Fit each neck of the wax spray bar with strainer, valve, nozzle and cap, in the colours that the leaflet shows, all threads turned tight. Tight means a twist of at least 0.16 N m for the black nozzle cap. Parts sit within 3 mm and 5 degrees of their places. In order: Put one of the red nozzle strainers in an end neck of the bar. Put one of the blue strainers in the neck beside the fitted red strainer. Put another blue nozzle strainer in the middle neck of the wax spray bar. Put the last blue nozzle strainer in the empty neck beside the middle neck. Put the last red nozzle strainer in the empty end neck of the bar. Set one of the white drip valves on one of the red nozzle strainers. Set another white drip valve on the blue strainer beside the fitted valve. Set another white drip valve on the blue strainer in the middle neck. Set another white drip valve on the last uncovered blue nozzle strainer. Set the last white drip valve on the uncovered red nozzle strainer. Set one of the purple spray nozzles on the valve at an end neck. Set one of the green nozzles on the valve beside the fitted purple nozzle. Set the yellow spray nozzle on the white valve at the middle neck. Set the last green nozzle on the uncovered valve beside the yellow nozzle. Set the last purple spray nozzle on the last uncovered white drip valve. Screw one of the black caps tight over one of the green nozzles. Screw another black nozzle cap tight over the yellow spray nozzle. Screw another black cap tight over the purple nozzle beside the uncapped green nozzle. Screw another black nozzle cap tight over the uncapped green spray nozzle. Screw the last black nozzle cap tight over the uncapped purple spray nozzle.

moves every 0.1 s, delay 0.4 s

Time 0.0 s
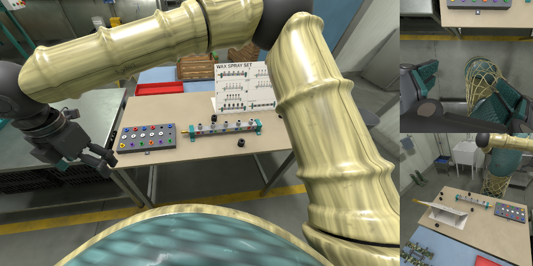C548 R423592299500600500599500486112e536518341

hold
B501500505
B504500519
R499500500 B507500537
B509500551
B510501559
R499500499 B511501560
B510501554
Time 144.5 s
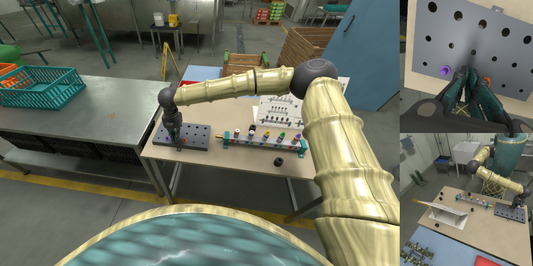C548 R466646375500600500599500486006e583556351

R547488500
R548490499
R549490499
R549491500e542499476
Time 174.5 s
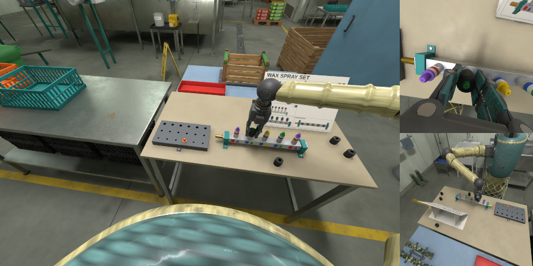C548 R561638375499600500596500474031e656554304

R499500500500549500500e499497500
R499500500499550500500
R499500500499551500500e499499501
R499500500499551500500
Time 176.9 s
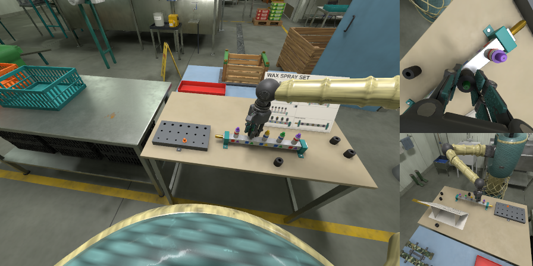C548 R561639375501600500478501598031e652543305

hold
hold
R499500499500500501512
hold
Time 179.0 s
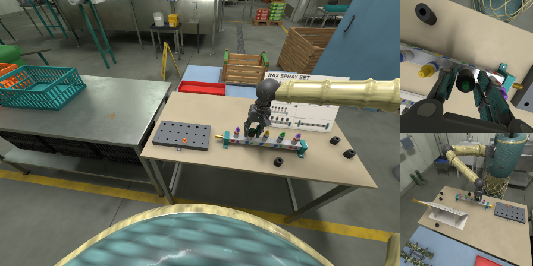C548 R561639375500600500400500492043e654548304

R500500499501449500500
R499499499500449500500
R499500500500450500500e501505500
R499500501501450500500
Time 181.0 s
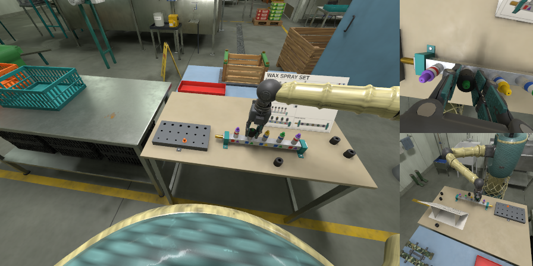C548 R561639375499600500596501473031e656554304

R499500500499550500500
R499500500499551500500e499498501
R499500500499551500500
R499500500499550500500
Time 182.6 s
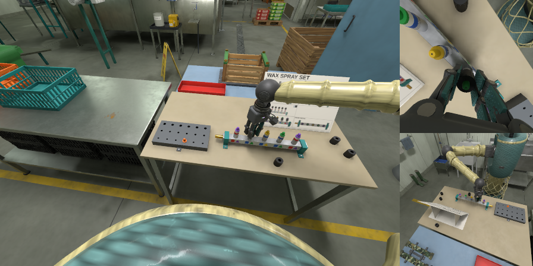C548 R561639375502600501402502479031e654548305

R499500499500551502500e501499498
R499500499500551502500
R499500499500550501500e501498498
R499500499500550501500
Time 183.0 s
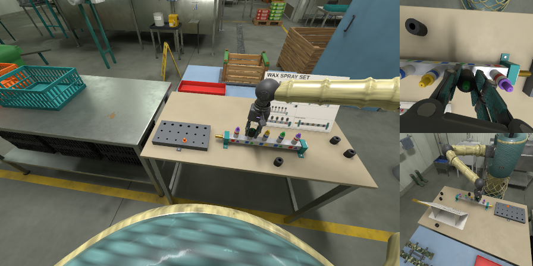C548 R561639375502600500416501554031e653545305

R499500499500551501500
R498500499500540501500e501499499
R498500499500519501500
hold
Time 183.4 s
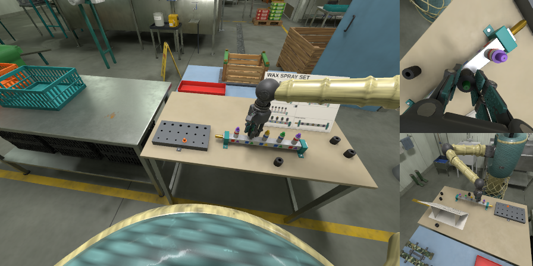C548 R561639375501600499478501598031e652543305

hold
R499499500500500500500
hold
hold
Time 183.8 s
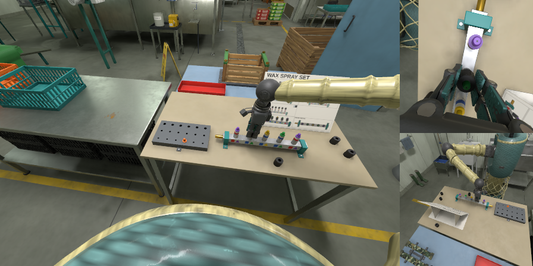C548 R561639375501600499524501597031e652543305

hold
R499500500500500500500
hold
hold
hold
R499500500500500500512
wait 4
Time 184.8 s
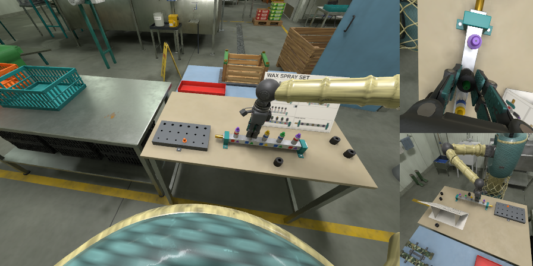C548 R561639375501600499525501597031e652543305

R500499500501488501500
R499499499501470501500
R499500499500459500500
R499501500500454500500e502506500
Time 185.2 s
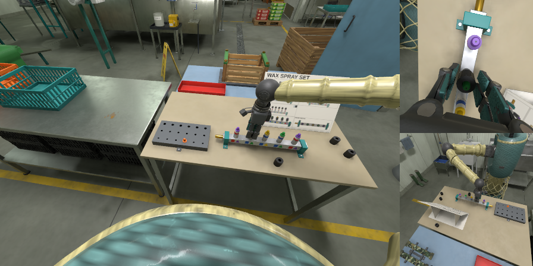C548 R561639375501600499525501597043e652543305

R499500500500451500500
R500500499501450500500
R500499500501450500500e503506499
R500499500501450500500
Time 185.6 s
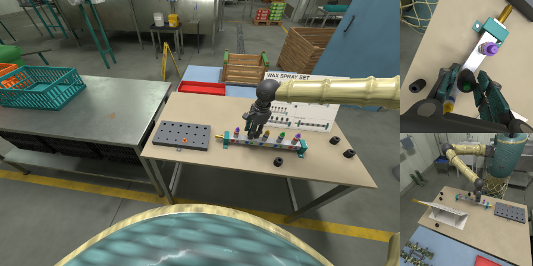C548 R561639375500600500468500595043e653545305

R500500500500450500500
R500501500500450500500
R499500500501450500500e502508500
R500499500501449500500
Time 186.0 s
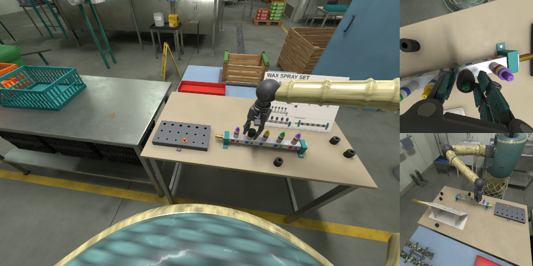C548 R561639375500600500411500546043e654547304

R500500499500449500500
R499500500500450500500
R499500500501450500500e501506500
R499500500501450500500
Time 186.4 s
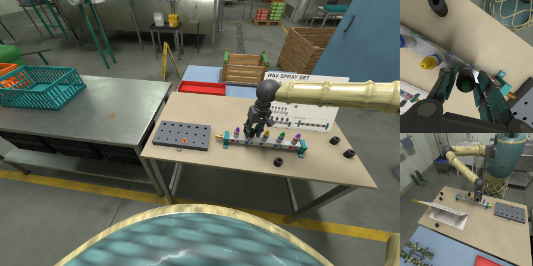C548 R561639375500600500405500470043e655549304

R500500500500450500500
R500499500500449500500
R499499500501449500500e502506499
R499500500501450500500
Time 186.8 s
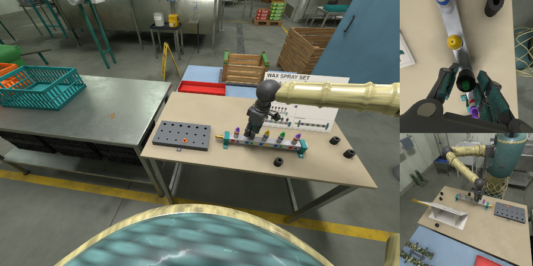C548 R561639375500600500452500412043e655551304

R500500500500450500500
R500500500500450499500
R500500500501450500500e500504500
R499500499501450500500
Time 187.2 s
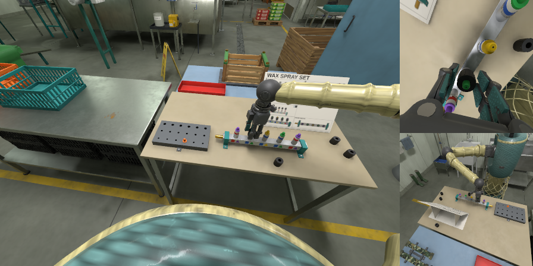C548 R561639375500600500528501404043e656553304

R500500499500450500500
R500499500500453500500e501505500
R499499500500471500500
R499500500500490500500
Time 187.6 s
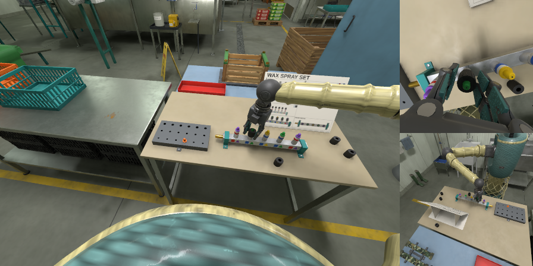C548 R561639375500600500587500451043e656554304

R500500500
R500500500500500500477
hold
hold
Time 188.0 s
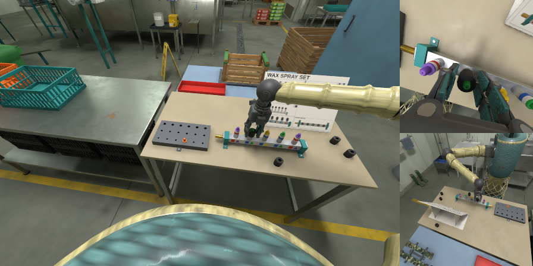C548 R561639375500600500600500494043e656555304

hold
R499500500500504500500
R499500500500522500500
R499500500500541500500
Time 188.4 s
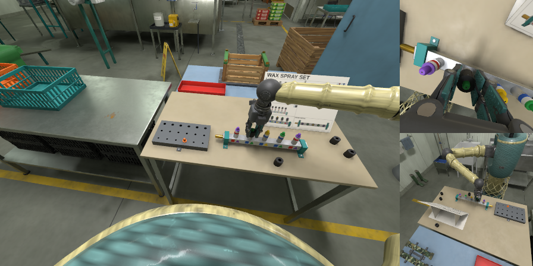C548 R561639375500600500600500494030e656555304

R499500500500549500500e500499500
R499500500499550500500
R499500500499550500500
R499500500499551500500
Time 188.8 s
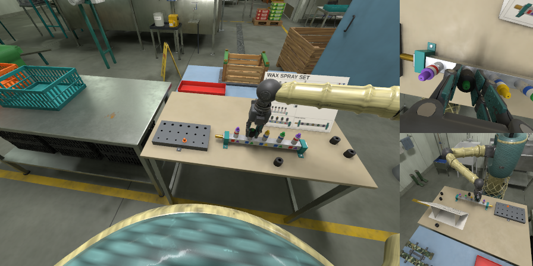C548 R561639375500600500593501462030e656554304

R499500500499551500500e499498501
R499500500499550500500
R499500500499550500500
R499500500499551501500e499498500
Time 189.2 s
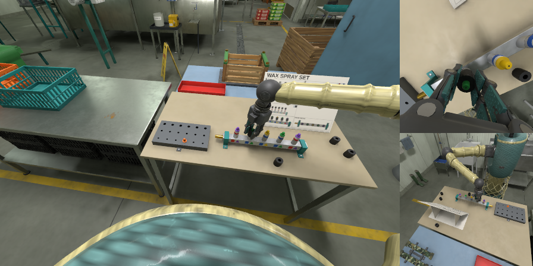C548 R561639375500600501540501408030e655552304

R499500500499551501500
R499500500499551501500
R499500500499551501500e500499500
R499500499499550501500
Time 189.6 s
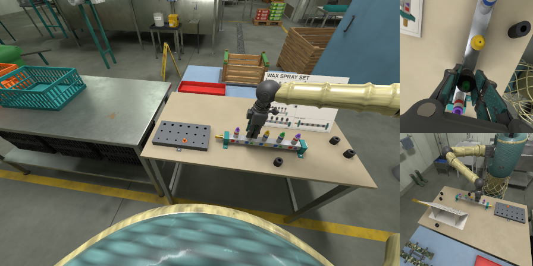C548 R561639375501600501464501407030e655551304

R499500499499550501500
R499500499499551501500
R499500499499551501500e501499499
R499500499499550502500
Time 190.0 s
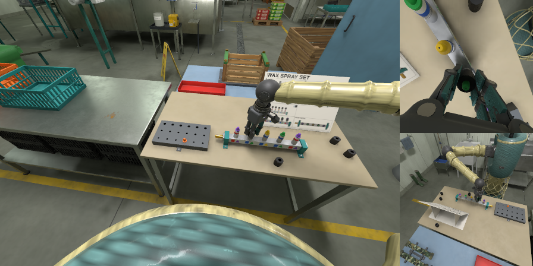C548 R561639375501600501409501459030e654549305

R499500499500551502500
R499500499500551501500e500497499
R499500499500550501500
R499500499500549501500
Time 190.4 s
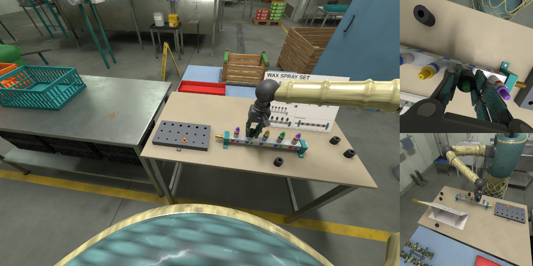C548 R561639375501600500406501535030e653547305

R499500499500543501500e500498499
R499500499500534501500
R499500499500525501500
R499500499500518501500
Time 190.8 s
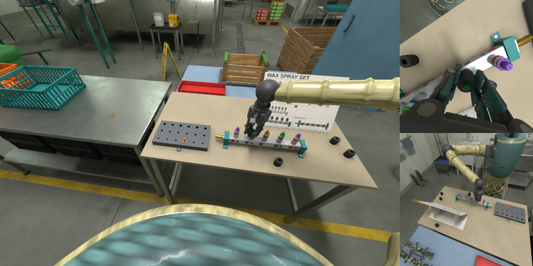C548 R561639375501600500457501590030e653545305

R499500499500512501500
R499500499500508501500
hold
hold
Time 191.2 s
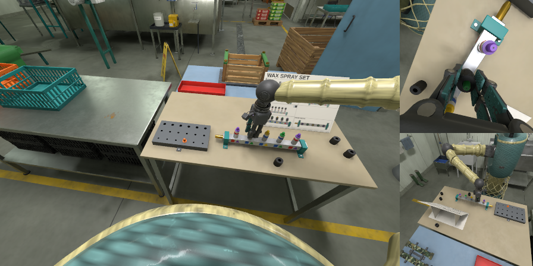C548 R561639375500600500496500600030e652544305

R499500499500500500516
hold
hold
hold
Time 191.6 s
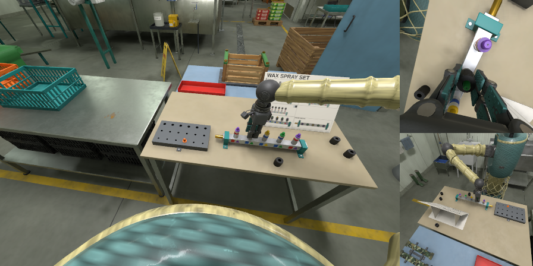C548 R561639375501600500502500600030e652544305

hold
R499500500
hold
hold
R500493500500479500500e502502498
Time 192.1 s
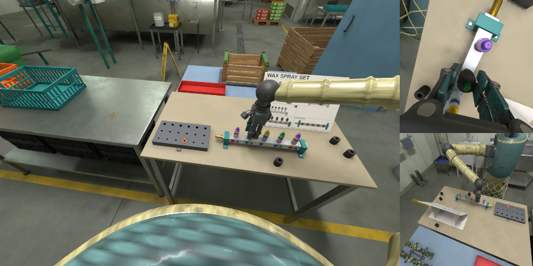C548 R561640375500600500503500600046e652544305

R500485500500458500500e504502496
R500477500500451500500e504498494
R500471499500450500506e504495493
R502470496501450500500
R506472493501450500500
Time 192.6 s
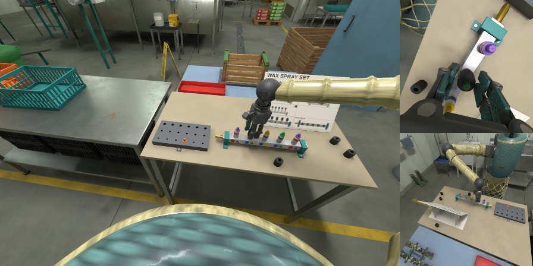C548 R561636375500600500471500596046e653544304

R512480487500450500500
R517488482500451500500e516506478
R520497480500451500500e520513475
R521502479500450500500
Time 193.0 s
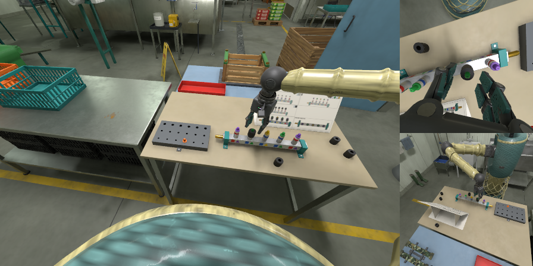C548 R563624374500600500413500549052e656542300

R519506479500451500500
R518509480500452499500
R518512481500452499500
R518513482500453500500e514517477
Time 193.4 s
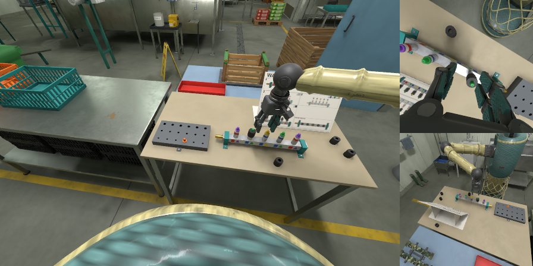C548 R571621365500600500403500475052e664546289

R517514482500453500500e513519478
R516516483500453500500
R514518484500453500500
R514519485501452500500
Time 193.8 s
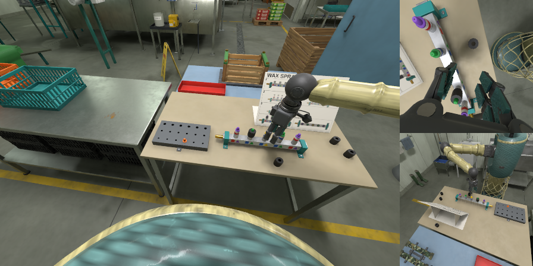C548 R580626357500600500445500417052e671552278

R513520486501452500500
R511521488500451499500
R508521491500450499500e505512490
R505518495500451500500
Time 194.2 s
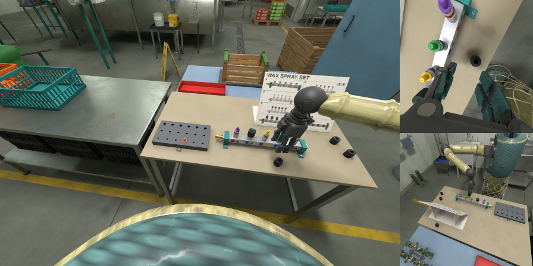C548 R587634350499600500515501401052e676558268

R503515497501451500500
R501511498501450500500
R499506499500463499500
R499501500500484499500
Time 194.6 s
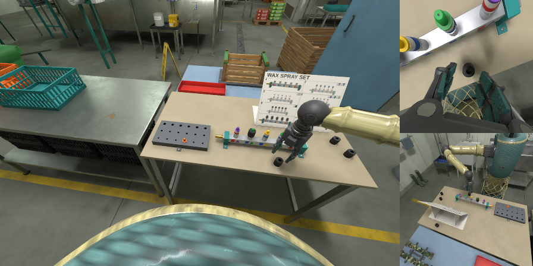C548 R591643346499600500579500438052e678562264

hold
hold
R500508500
R500516501
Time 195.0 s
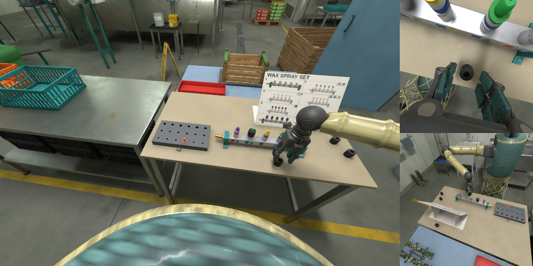C548 R591646345500600500599500486052e678562264

R500518501
R499517500e501508502
R499516499
R500513499
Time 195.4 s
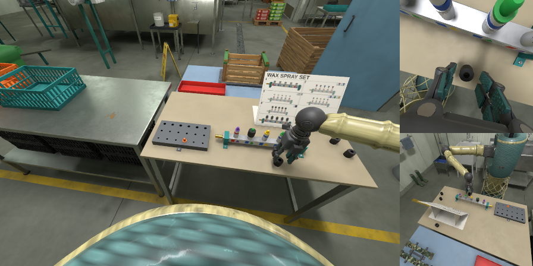C548 R591650345500600500599500486052e678563265

R500507500
hold
R499500500
R499500500500500500468
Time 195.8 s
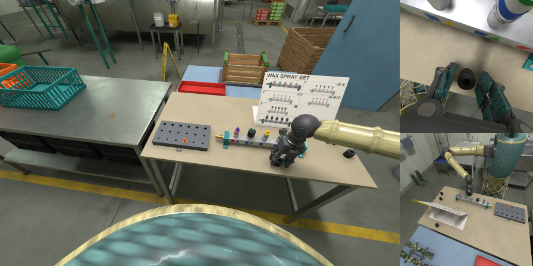C548 R591657345500600500599500486052e677567266

hold
hold
hold
hold
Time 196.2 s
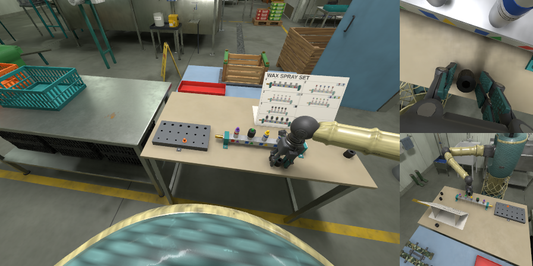C548 R591658345500600500599500486048e677567266

hold
R499496500
R499490501
R497477505
R495464510
R492458516
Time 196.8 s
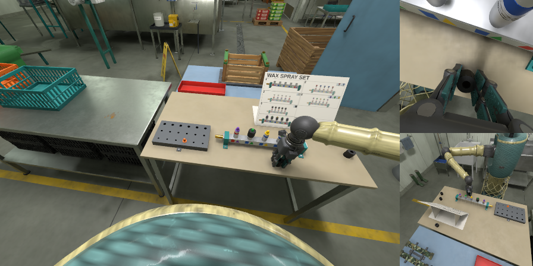C548 R591658345500600500599500486031e677567266

R490456522e492484517
R488458526
R487460529
R486463532
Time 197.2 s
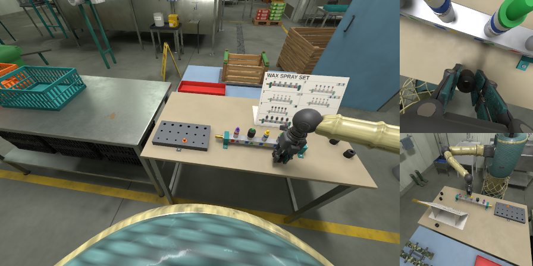C548 R590646348500600500599500486031e676561268

R485470533
R486491531
R489512525
R495520514
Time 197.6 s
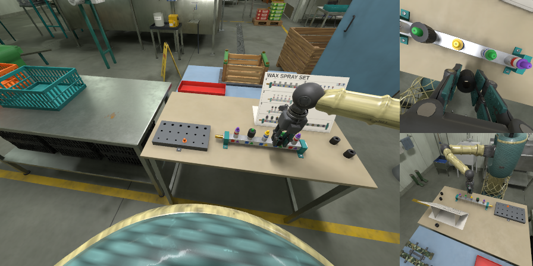C548 R585627360500600500599500486031e670553279

R499517505
R500512499e502509500
R499508499
R499505500
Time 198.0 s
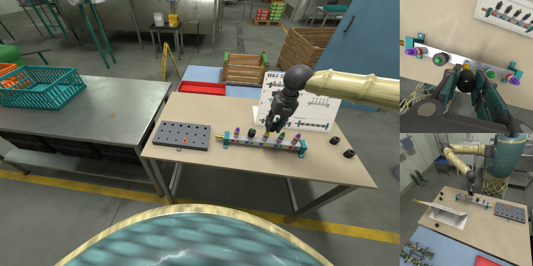C548 R579626372500600499599500486031e665551289

hold
hold
hold
hold
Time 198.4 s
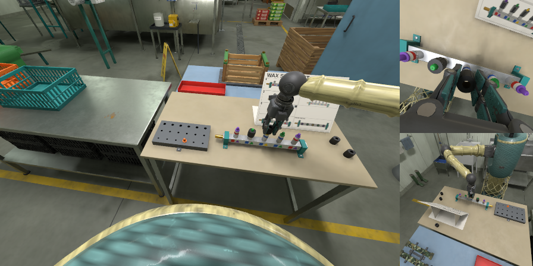C548 R579631373500600500599500486031e665553290

hold
R499501499
R499502499
R499504500
R500505500
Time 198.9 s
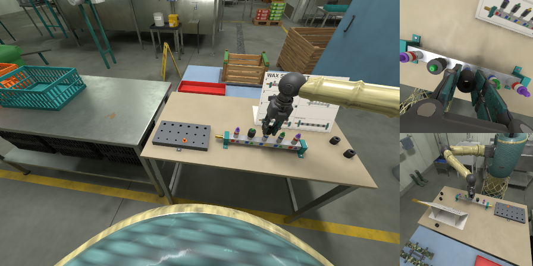C548 R579631373500600500599500486031e665553290

R500505500
R500505500
R499505500
R499504500
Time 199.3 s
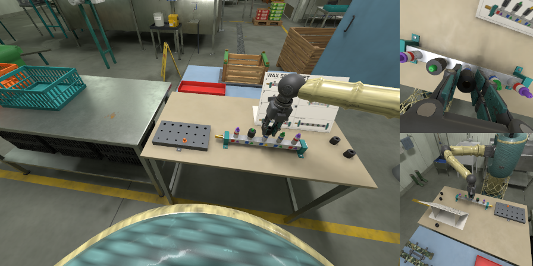C548 R579633373500600500599500486031e665554290

R500504500
R500505500
R500505500
R499505500
